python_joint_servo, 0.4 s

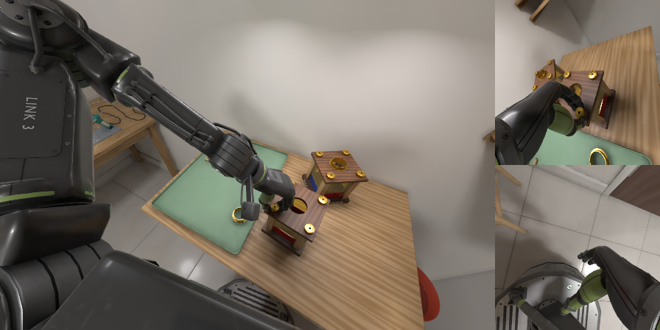R joints -35 14 -5 41 -92 8 -133, -64 -312 445, 37 52 -77, -37 -67 -64, 96, tips 15 -12 123, 21 106 124, 4 106 125, -13 107 122, -28 104 102. L joints 125 32 -128 136 64 -30 57, 323 25 1016, -1 0 -100, -48 88 1, 17, tips 15 -31 124, 24 -63 125, 6 -63 125, -10 -41 64, -21 -39 58. Torso joints 456. Base. Head 19 48. Camera 94 25 1424, 63 22 -74, 32 -95 0
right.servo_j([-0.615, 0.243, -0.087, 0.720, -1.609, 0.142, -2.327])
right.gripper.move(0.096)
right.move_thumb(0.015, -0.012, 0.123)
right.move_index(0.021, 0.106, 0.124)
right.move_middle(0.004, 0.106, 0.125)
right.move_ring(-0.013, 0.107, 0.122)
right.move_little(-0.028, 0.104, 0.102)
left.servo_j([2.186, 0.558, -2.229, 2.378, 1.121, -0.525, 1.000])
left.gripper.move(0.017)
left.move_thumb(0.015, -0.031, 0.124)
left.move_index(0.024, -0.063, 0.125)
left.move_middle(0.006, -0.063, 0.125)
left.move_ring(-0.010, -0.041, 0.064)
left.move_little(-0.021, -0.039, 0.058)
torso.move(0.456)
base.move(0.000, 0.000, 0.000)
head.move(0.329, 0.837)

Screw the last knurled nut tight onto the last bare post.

right.servo_j([-0.616, 0.245, -0.092, 0.723, -1.614, 0.140, -2.316])
left.servo_j([2.178, 0.579, -2.250, 2.290, 1.582, -0.397, 0.293])
left.gripper.move(0.002)
left.move_thumb(0.017, -0.052, 0.116)
left.move_index(0.022, -0.051, 0.121)
left.move_middle(0.006, -0.051, 0.120)
left.move_ring(-0.010, -0.041, 0.060)
left.move_little(-0.020, -0.039, 0.054)
